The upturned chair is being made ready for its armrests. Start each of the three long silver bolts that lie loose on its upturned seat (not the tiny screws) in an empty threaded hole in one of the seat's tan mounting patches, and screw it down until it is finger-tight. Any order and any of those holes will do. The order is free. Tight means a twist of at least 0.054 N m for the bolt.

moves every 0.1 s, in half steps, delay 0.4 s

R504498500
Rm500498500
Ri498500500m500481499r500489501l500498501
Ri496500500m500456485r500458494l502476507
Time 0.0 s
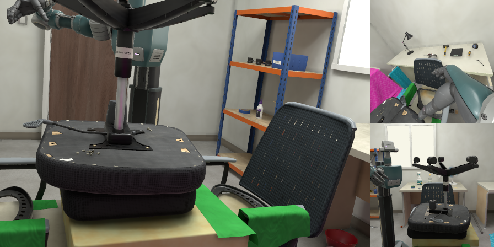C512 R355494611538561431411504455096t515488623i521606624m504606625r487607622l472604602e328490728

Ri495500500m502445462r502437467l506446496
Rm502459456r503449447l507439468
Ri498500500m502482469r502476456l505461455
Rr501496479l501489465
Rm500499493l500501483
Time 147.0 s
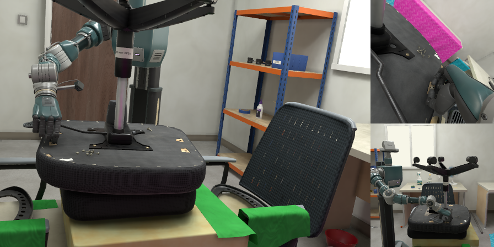C512 R412583518504600492543491410005t515533606i522560608m506544576r491541568l479540560e377532623

Rt505506499i496494499
Rt504504499
Rt503502499
Rt504502498i498498498
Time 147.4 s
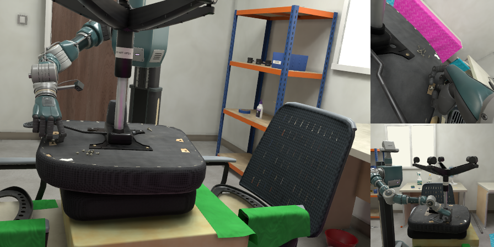C512 R412583518504600492543491410000t509536606i527555608m506544576r491541568l479540560e377532623

Rt504502498i497498498
Rt505502498i496498498
Rt505502498i497498498
Rt505503498i497498498
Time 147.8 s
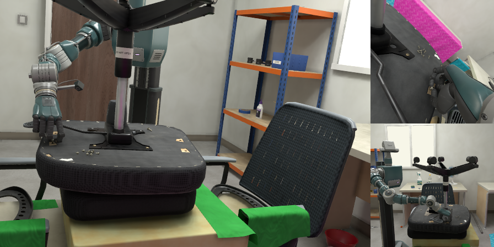C512 R412583518504600492543491410000t511537606i524553608m506544576r491541568l479540560e377532623

Rt505503498
hold
Rt502499500i500502500
Rt501497500i499505500
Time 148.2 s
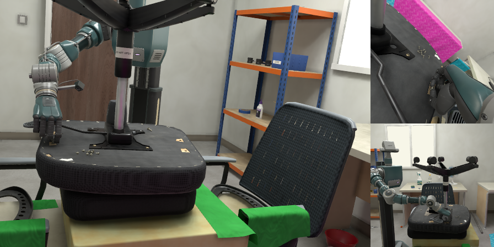C512 R412583518504600492543491410000t515536605i520555608m506544576r491541568l479540560e377532623

Rt500497500i500505500
Rt497498500i503503500
Rt493500500i507499500
Rt490502500i509497500
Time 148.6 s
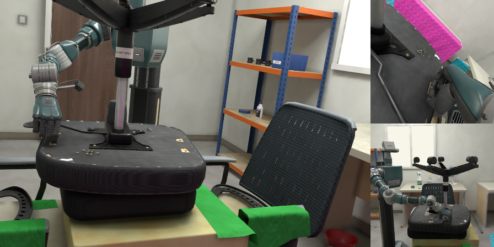C512 R412583518504600492543491410001t518535605i519557608m506544576r491541568l479540560e377532623

Rt492503500i506496500
Rt497504500i502495499
Rt502505500i497494499
Rt505506499i496493498
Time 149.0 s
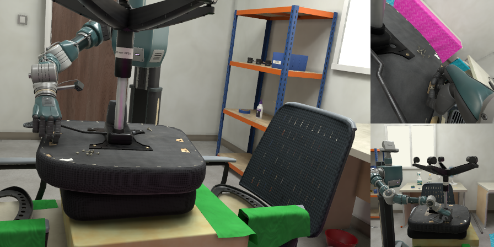C512 R412583518504600492543491410004t512533605i525559608m506544576r491541568l479540560e377532623

hold
Rt504503499i498497499
Rt504502499
Rt504502499i497498499
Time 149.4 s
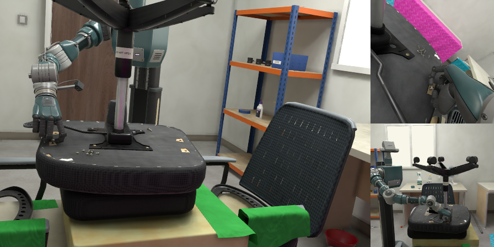C512 R412583518504600492543491410000t509537606i526554607m506544576r491541568l479540560e377532623

Rt505502498i497498498
Rt505502498i496498498
Rt505503498i496498498
hold
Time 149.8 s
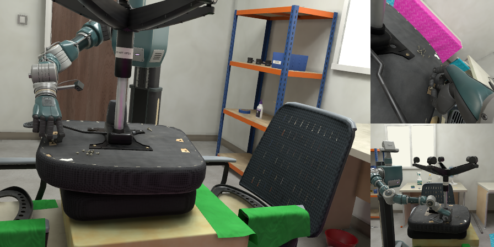C512 R412583518504600492543491410000t512537606i524553608m506544576r491541568l479540560e377532623

Rt504504498
Rt503499500i500501500
Rt503498500i500504500
Rt501497500i499505500
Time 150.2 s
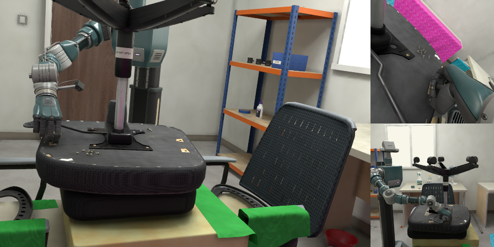C512 R412583518504600492543491410000t516536606i519555608m506544576r491541568l479540560e377532623

Rt498498500i501504500
Rt494500500i505501500
Rt491501500i509498500
Rt491502500i508496500
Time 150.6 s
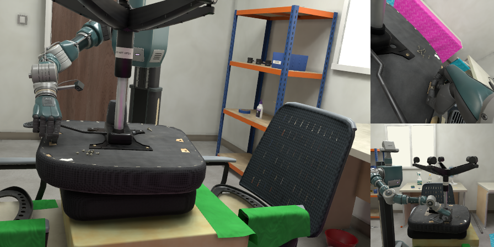C512 R412583518504600492543491410003t519534606i518559608m506544576r491541568l479540560e377532623

Rt495503499i504495499
Rt500505500i499494499
Rt504506499i496494498
Rt505505499i496495498
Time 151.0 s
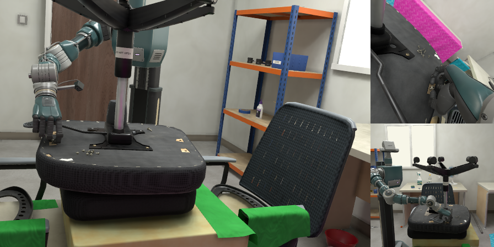C512 R412583518504600492543491410003t510534606i527559608m506544576r491541568l479540560e377532623

Rt504503499i497497499
hold
Rt504502499i498498499
Rt505502498i497498498
